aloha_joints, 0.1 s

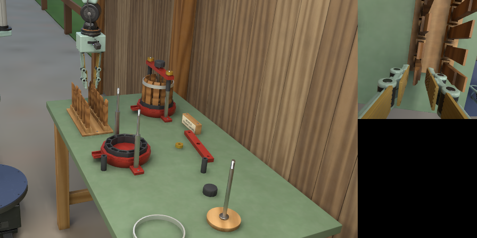R joints -43 44 131 -1 5 66, 448 386 143, 0 0 -100, -38 -92 0, 34. Torso joints 239. Base. Camera 1955 -819 832, -57 72 -40, 76 65 9
[-0.746, 0.765, 2.286, -0.009, 0.092, 1.148, 0.20, 0.239, 0.000, 0.000, 0.000]

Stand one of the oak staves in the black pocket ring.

[-0.746, 0.800, 2.283, -0.013, 0.059, 1.143, 0.00, 0.239, 0.000, 0.000, 0.000]
